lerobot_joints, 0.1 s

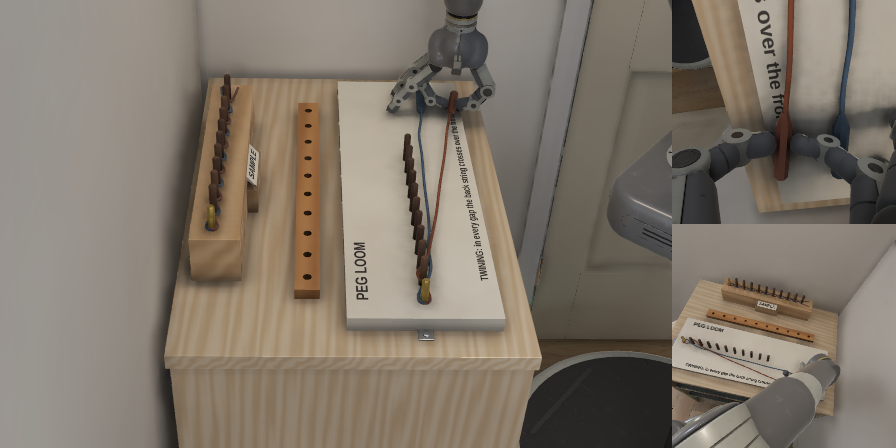R joints 6 28 7 109 -18 50 -41, 574 -4 838, 0 0 -100, 86 51 0, 12, tips 0 -20 158, 30 113 166, 0 16 160, -30 112 166. Torso joints 668. Base. Camera -327 1425 1862, 50 -60 -62, -76 -65 2
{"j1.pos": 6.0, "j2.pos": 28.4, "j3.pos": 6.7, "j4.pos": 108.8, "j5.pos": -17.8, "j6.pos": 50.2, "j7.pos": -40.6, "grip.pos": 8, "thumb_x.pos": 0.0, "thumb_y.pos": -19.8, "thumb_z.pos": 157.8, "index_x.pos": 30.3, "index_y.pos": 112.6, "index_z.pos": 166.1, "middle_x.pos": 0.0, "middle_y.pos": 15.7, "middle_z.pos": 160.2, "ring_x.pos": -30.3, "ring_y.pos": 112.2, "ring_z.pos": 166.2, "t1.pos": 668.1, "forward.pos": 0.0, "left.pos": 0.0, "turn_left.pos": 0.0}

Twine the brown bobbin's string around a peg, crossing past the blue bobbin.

{"j1.pos": 5.7, "j2.pos": 30.8, "j3.pos": 6.9, "j4.pos": 106.2, "j5.pos": -18.4, "j6.pos": 50.3, "j7.pos": -41.5, "grip.pos": 0, "thumb_x.pos": 0.0, "thumb_y.pos": -17.4, "thumb_z.pos": 157.1, "index_x.pos": 30.3, "index_y.pos": 112.6, "index_z.pos": 166.0, "middle_x.pos": 0.0, "middle_y.pos": 12.5, "middle_z.pos": 158.5, "ring_x.pos": -30.3, "ring_y.pos": 111.9, "ring_z.pos": 166.5, "t1.pos": 668.2, "forward.pos": 0.0, "left.pos": 0.0, "turn_left.pos": 0.0}
